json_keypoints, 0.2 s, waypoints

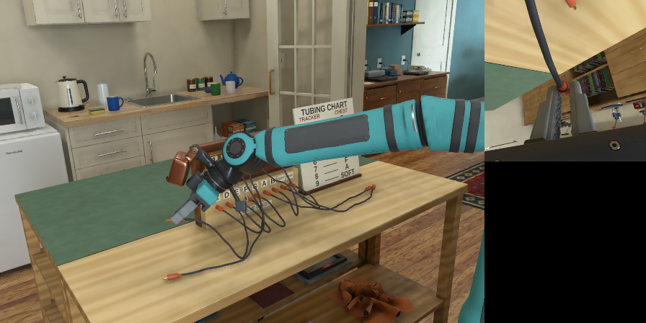R 647 -291 151, 74 -11 -67, 15 99 0, 11. Base. Camera 610 638 568, -13 -95 -30, -99 14 -4
{"arm": {"points": [558.3, -277.6, 231.1, 644.1, -306.4, 150.9, 648.9, -275.5, 151.0]}, "base": [0.0, 0.0, 0.000]}

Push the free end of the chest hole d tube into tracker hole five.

{"arm": {"points": [486.8, -294.1, 260.7, 563.7, -340.6, 180.5, 572.0, -322.5, 180.4]}, "base": [0.0, 0.1, 0.000]}
